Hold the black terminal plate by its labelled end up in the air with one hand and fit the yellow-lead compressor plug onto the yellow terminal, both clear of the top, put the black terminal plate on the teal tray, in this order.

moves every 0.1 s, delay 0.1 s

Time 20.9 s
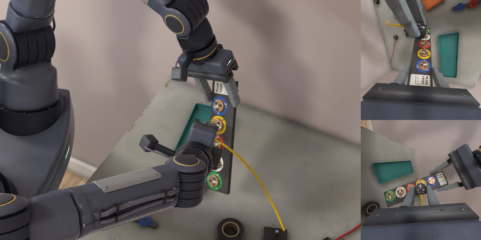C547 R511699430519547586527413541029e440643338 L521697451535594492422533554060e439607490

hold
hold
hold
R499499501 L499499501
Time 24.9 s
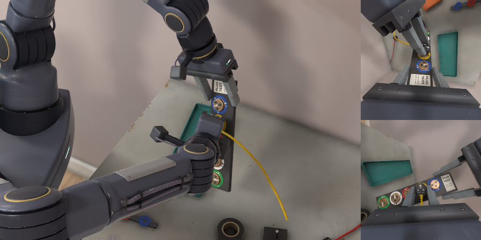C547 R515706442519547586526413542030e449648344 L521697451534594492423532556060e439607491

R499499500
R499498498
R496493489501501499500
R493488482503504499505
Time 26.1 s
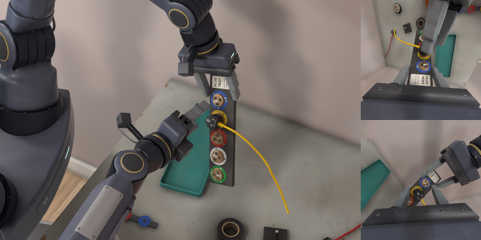C547 R508698444562514577533406490058e443683325 L520695454530595496414529543060e439607490

R494491510517517503500e510572526 L498493509499487504500
R496492509516516505500e511561535 L498493509499487504500
R497494509515516506500e513549538 L498492509499485504500
R499496509514516507504e518526537 L498492509499485504500
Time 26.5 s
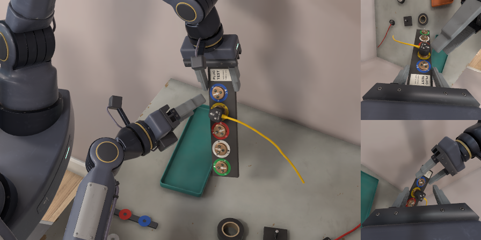C547 R507695448578501562533414461063e447713335 L520693458525597501406524525060e439608489

R499497509514516507500e522509537 L498492509499486504500
R500498510513517507500e526498538 L498493509499486504500
R499499509512517508500e527492541 L498493508499486504500
R498500508512518508500e528484543 L498493508499487503500
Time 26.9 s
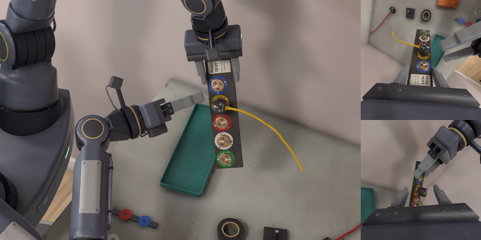C547 R507694451591499542529427438067e456719351 L520690461518598505402518504060e440608487

R497502508511520509500e528479548 L498494507499488503500
R497502507510521509500e525476551 L498494506499489503500
R502504506509520508500e520475546 L498495505499491503500
R510504505507518507500e515475537 L498495503499493502500
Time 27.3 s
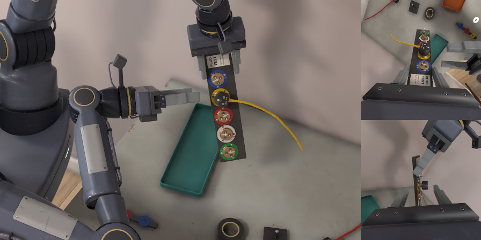C547 R506695455598506517517442420067e467712369 L519689464512599507402513487060e441608486

R519503503504510505500e507484517 L498496502499495501500
R525501502e502493500 L499496501500497500500
R527502500 L499497500500498500500
R523501501500499500500
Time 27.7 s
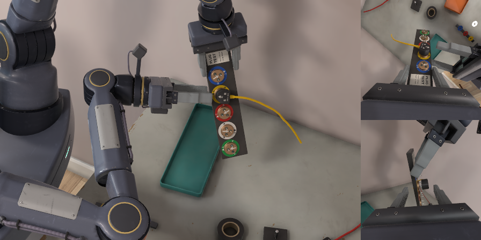C547 R515696456599512505510447416067e471705378 L519688465510599507402511481060e442609486

R519501501
R514501500500499500460
R508500500500499500460
R502499500500500500460
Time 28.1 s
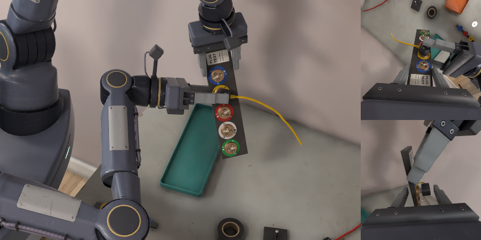C547 R523697456599512505511447416066e471705377 L519688466509599507403511480060e442609486

R498499500500500499460
R498500500500500499460
R499498499500500500463
hold
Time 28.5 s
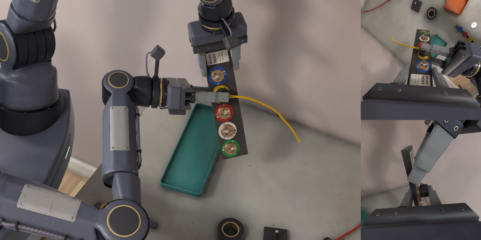C547 R523697457599511505511447416036e471705377 L519688465509599507403511480060e442609486

hold
hold
hold
hold
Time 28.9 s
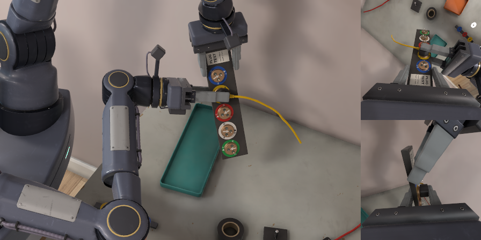C547 R523697457599512506511447416036e471705377 L519687465509599506403510480060e442609486

hold
hold
hold
hold
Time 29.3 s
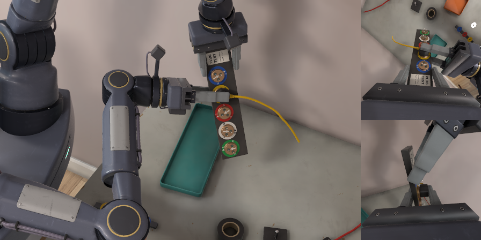C547 R523697457599512506511447416036e471705377 L519687465509599506403510480060e442609486

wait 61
R498499499500500500521
hold
hold
hold
hold
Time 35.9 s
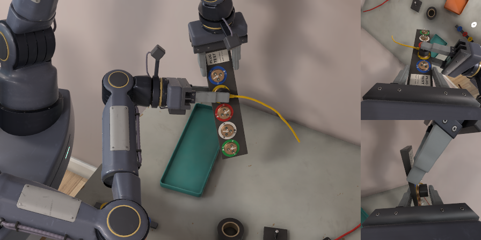C547 R523697456599512506511447416048e471705377 L519688466509599507403510480060e442609486

hold
R498499500
R487498499
R474496498
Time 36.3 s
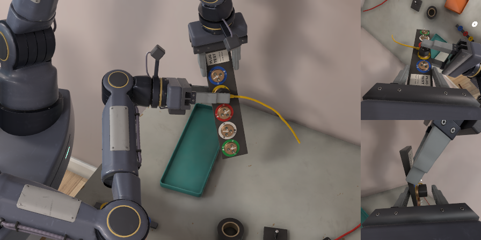C547 R523697456599512506511447416057e471705377 L519688465509599507403511480060e442609486

R467495498
R467495497 L498499499498499499500
R468494489500500501500 L498504496491494497500
R472492480500499503500 L496510493482488496500
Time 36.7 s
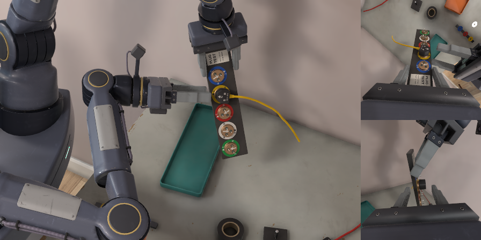C547 R511696456599512506511447416057e471704378 L519688465510599507403511480060e442609486

R479490465500498505500e493503471 L495512492477484495500
R486488453500497507500 L496512492476483494500
R491487445500497508500 L496511492477481495500
R492486445500497508500 L496510492479480496500
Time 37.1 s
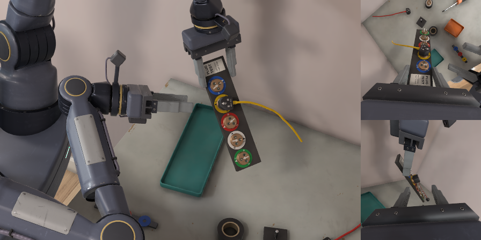C547 R502692442598518509517448416057e468705367 L518693462518596480410508458060e438607495

R491487446499497508500e474502447 L496509493480478496500
R491487446499497508503e469504449 L496508494481477496500
R491487447500497509500e465503450 L496507495482477497500
R491486446500497509500e462503454 L496508496483477497500
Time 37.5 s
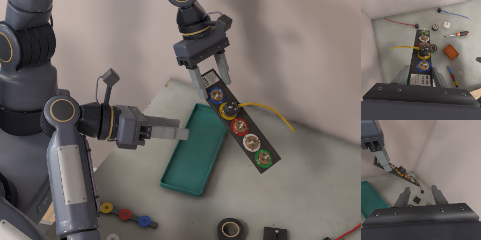C547 R499688423595529513526450418057e457705344 L517697460531588463425498434060e433607501

R491487446500497508500e459506458 L496509497485475497500
R491487447500497508500e458505462 L496509497486475498500
R491487446500496508500e450494461 L496510497488474498500
R491487449500496508500e451492465 L495512499490473498500
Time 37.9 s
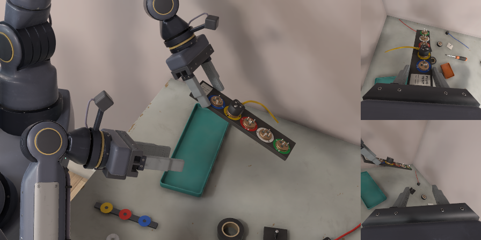C547 R496682400590540517536454419060e441707327 L516702458549577458452483414060e432606505

R493491467500498505500 L494513498492473498500
R496496488 L494515499494472499500
L495518500497472499500
L493521500499472499500
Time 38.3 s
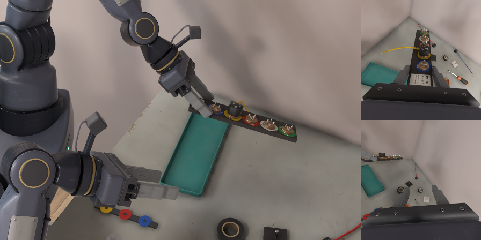C547 R493678383585548521544457421060e427705317 L514709457566571475495471404060e435607503

L492524501502472499500
L492527502505472500500e526511447
L492530502507472501500e525517440
L491531502508473501500
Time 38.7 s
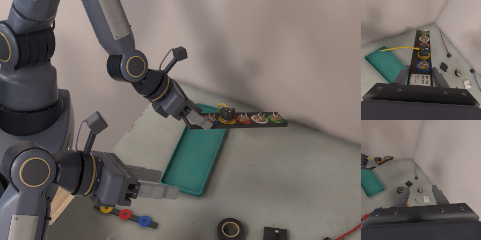C547 R493678383585548521543457421060e427704317 L511720458569572506535474410060e446611485

L491532503508474502500
L490533503509474503500
L490533503509473503500
L490533502508473504500
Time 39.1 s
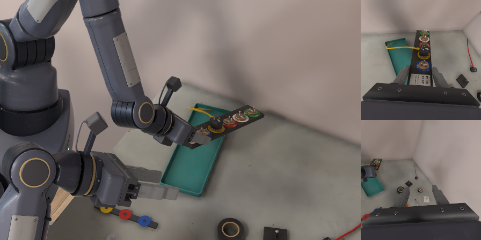C547 R493678383585548521543457421060e427704317 L508734458557572541569486429060e456621463

L490533502508473504500
L490531502508474504500
L492521501505483503500
L497507501
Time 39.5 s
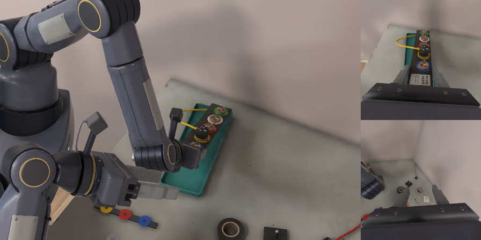C547 R493678383585548521543457421060e427704317 L504748459529568567592499461060e466639450

L499499502501500499500
L499498502501500499500
hold
L500499501502500499500
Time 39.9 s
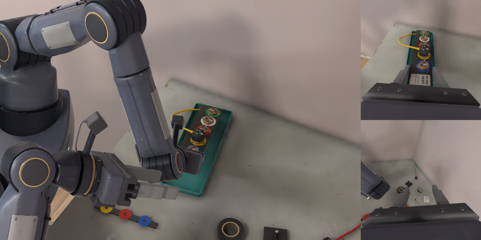C547 R493678383585548521543457421060e427704317 L503750459525568569594500466060e468642449

R500500501
R500500501
hold
R499499502 L499498501501500500500
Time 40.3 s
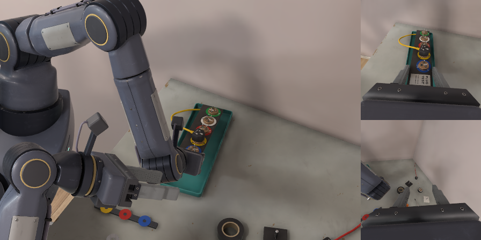C547 R493678383585548521543457421060e427705317 L503751459525567570594500466060e468642449

hold
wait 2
L497511494504499498500
L495523488507499497500
L496527490507499498500
